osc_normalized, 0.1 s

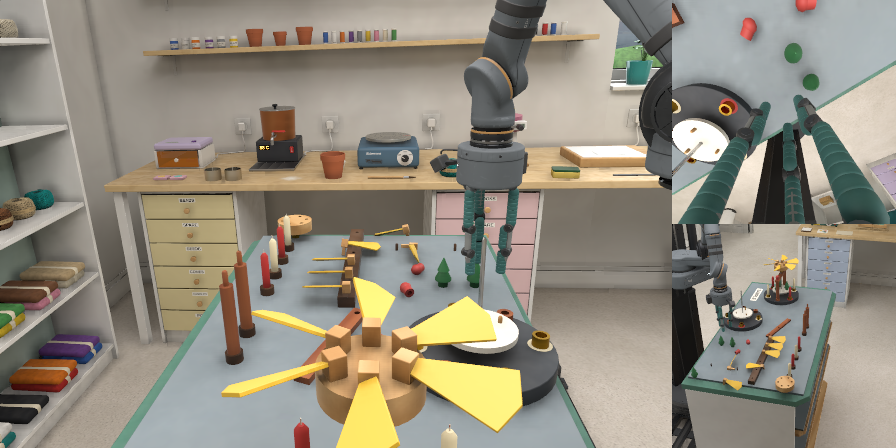R 458 -53 907, 0 0 -100, 60 -80 0, 43. Base. Camera 196 715 1256, 56 -76 -33, -81 -58 -4

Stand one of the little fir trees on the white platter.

[0.000, 0.000, 0.000, 0.000, 0.000, 0.000, 0.33, 0.000, 0.000, 0.000]
